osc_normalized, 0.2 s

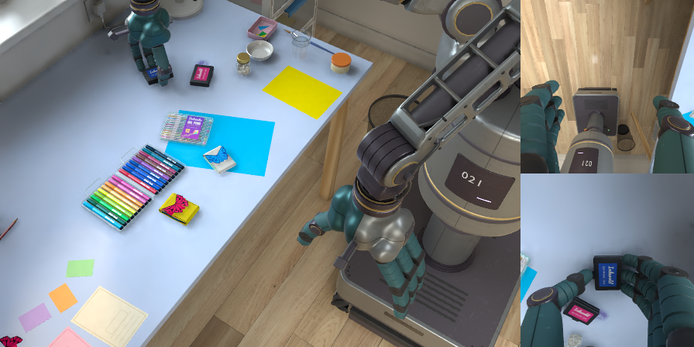R 253 -1015 769, 0 0 -100, -46 -89 0, 63, tips 0 -48 231, 37 44 234, 0 44 234, -37 44 234. L 639 -130 986, 0 0 -100, 0 -100 0, 202, tips 0 120 232, 37 -117 234, 0 -117 234, -37 -117 234. Camera 1216 7 2005, -51 -33 -79, -56 83 1

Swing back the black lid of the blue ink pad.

[-0.002, -0.006, 0.016, 0.084, -0.050, 0.000, 0.41, 0.000, 0.000, 0.000, 0.000, 0.000, 0.000, 0.000, 0.000, 0.000, 0.000, 0.000, 0.000, 0.000, 0.001, 0.000, 0.000, 0.000, 0.000, -1.00, 0.000, 0.000, 0.000, 0.000, 0.000, 0.000, 0.000, 0.000, 0.000, 0.000, 0.000, 0.000]
